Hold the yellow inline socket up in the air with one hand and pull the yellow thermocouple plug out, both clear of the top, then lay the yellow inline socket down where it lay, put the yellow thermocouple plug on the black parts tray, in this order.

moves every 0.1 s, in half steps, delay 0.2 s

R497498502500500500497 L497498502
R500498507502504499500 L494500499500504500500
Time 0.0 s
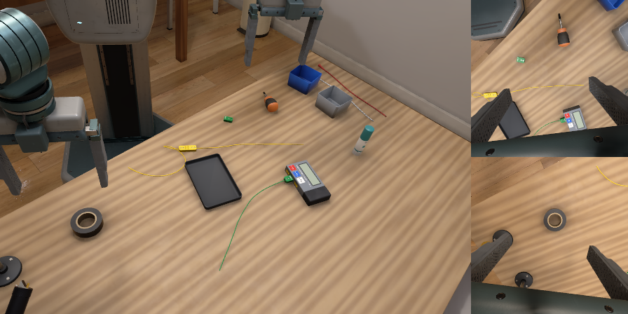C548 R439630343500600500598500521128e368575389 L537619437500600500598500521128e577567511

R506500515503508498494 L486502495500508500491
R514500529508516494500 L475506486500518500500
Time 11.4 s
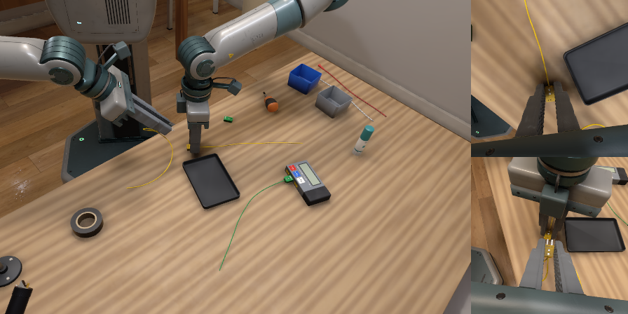C548 R476649404565573521531500405015e347594386 L492671410500600500516500401016e558574454

hold
L498498501500500500512
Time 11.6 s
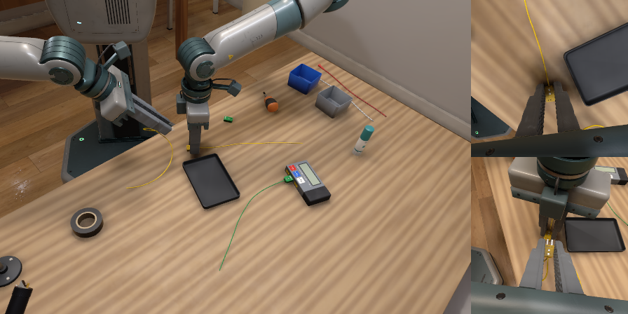C548 R476649404565573521531500405015e347594386 L492671409500600500516500401016e558574454

hold
hold
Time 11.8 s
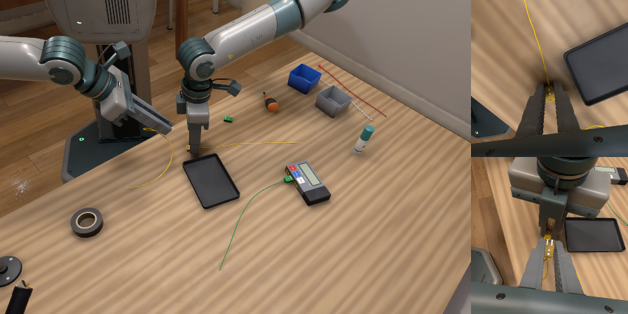C548 R476649404565573521531500405015e347594386 L492671410500600500516500401028e558574454

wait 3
L498482501
R500498500 L501464502
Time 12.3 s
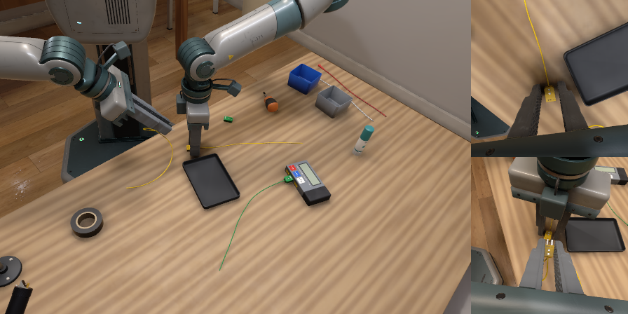C548 R476649404565573521531500405015e347594386 L492671409500600500516500401028e558574454

R512500493 L504432502
R531500485 L514408505e506454532
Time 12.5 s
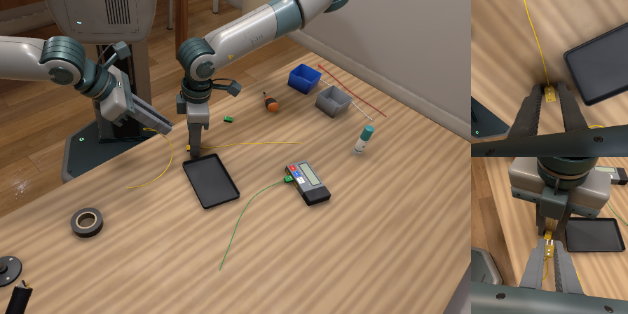C548 R476649404565573521531500405015e347594386 L492670409500600500516500401028e558574455

R558502470 L537398510
R581502458 L561402515
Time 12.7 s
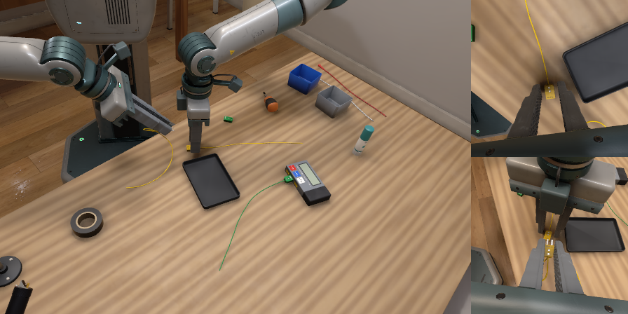C548 R477649404565573521531500405015e349594385 L492665409500600500516500401028e559571457

R594504449 L584414520
R602506446 L595424522
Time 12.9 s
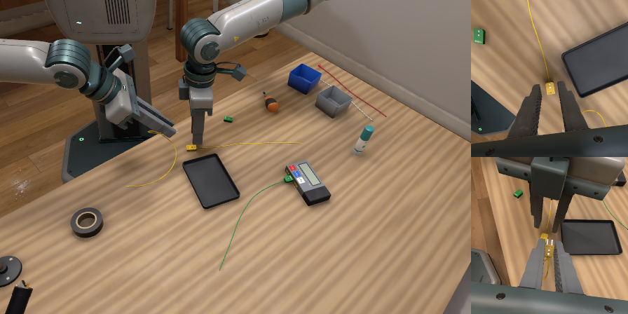C548 R481649401565573521531501405015e355596385 L495657410500600500516500401028e561567462

R597516447 L598432523
R591530451 L593436522e538502579
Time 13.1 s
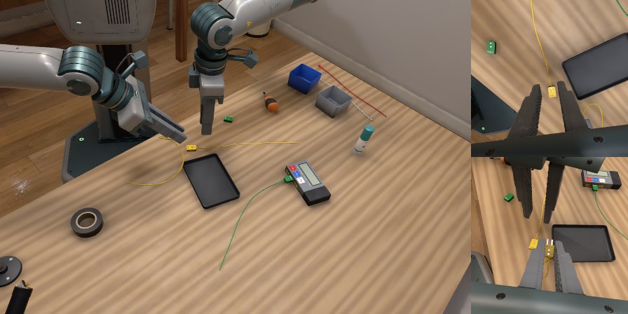C548 R489650397564573522531501405015e363598385 L502650412500600500516500401028e565567470

R567556463 L576448519e528502562
R544578475 L555462514e516498543
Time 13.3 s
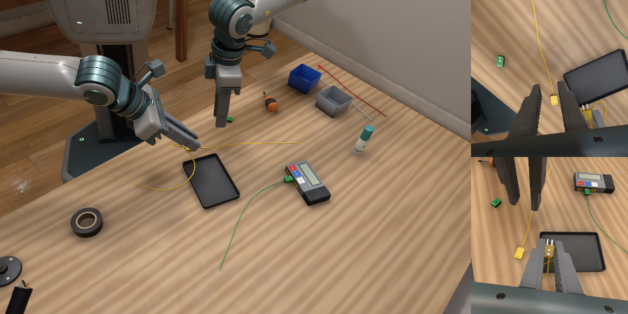C548 R497651393564573522531501405015e371600386 L510645413499600500516500401028e569567477

R521582487 L530478510
R506572495 L512488503
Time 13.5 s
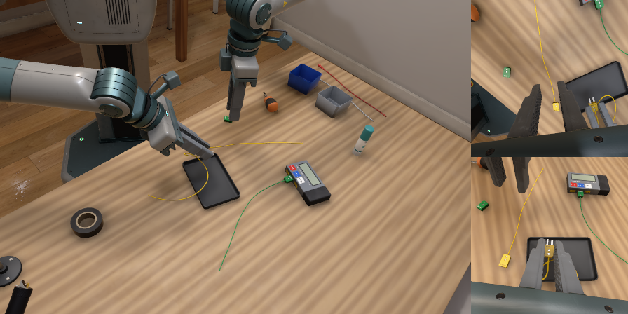C548 R503655389564573522531501405015e376604386 L517641415499600500516500401028e571567481

R499548498
R498528501
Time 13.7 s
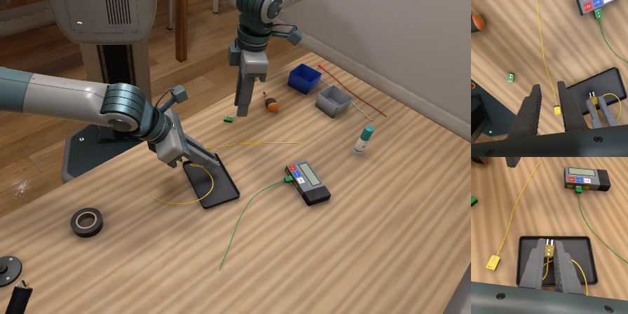C548 R505663388565573521531501405015e377609387 L519639415499600500516500401028e571567483

hold
hold
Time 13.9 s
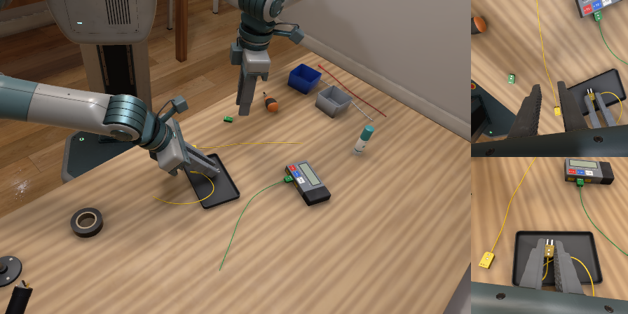C548 R505667388565573521531500405015e377611387 L519639415500600500516500401028e571567483

hold
hold
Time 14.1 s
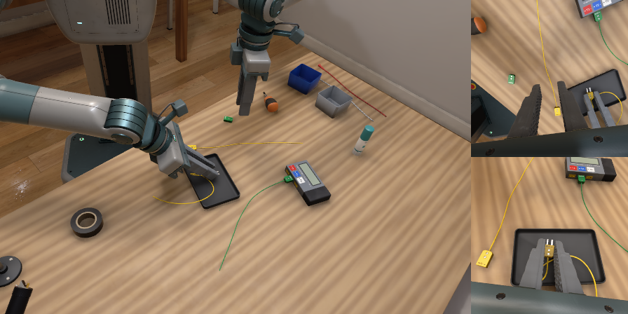C548 R505668388565573521531500405015e377611387 L520639415500600500516500401028e571567483

R497498502500500500511
hold
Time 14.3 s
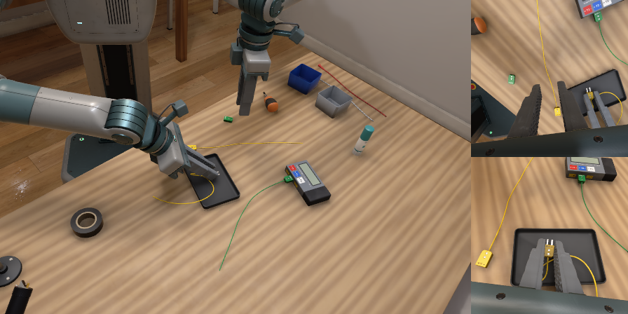C548 R505668388565573521531500405015e377611387 L520639415500600500516500401028e571567483

hold
hold
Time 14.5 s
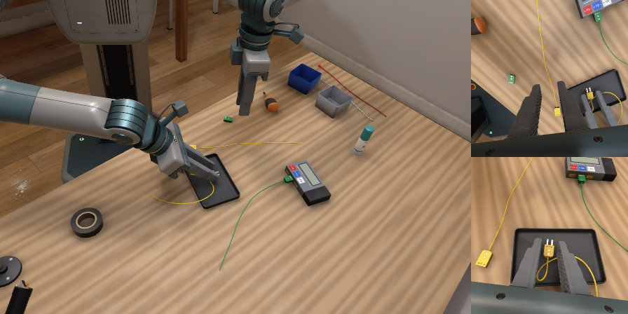C548 R505668388565573521531500405026e377611387 L520639415500600500516500401028e571567483

R497492500
R496480501
R492458499
R486432498
